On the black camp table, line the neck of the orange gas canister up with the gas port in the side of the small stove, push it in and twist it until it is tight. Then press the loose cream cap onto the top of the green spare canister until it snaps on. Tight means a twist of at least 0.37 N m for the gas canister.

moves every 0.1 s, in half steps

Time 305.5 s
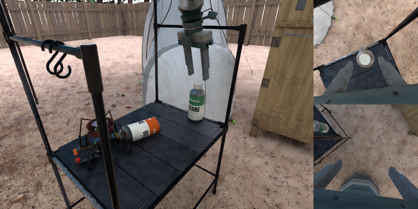C526 R621495408500600500600500507128e685439353 L536550426520597514556500417070e516471332

L493394461
L495408464
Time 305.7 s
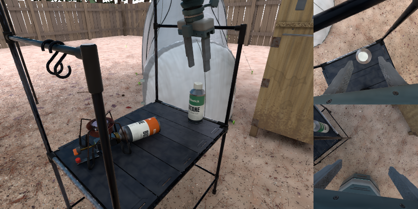C526 R621495408500600500600500507128e685439353 L535541423520597515556501417070e511465328

L498432473
L501460483
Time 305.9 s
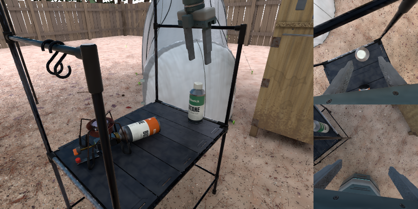C526 R621495408500600500600500507128e685439353 L534534420520597514556501417070e509461326

L501482492
hold
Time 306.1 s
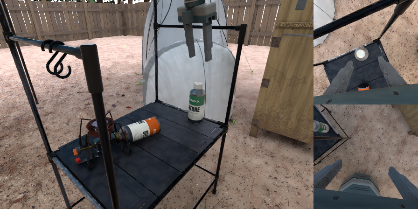C526 R621495408500600500600500507128e685439353 L534532420520597514556500417070e508460325

hold
hold
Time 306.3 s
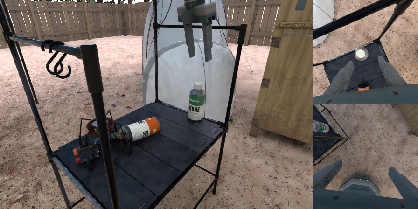C526 R621495408500600500600500507128e685439353 L534532420521597514556500417070e508460325

hold
hold
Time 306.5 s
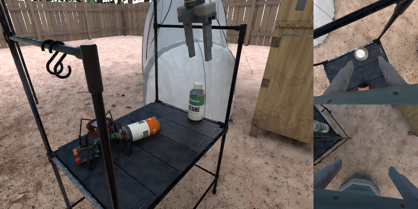C526 R620495408500600500600500507128e685439353 L534532419521597514556500417070e508460325

hold
hold
